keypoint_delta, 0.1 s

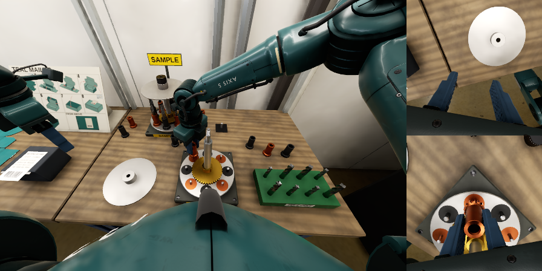R -37 383 307, 0 100 0, 59 1 81, 26. L -358 255 225, 0 100 0, 85 0 -53, 50. Base. Camera 488, 0 72 69, 100 0 0

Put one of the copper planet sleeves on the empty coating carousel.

R500505500515500520485500480 L500500500 B500500500
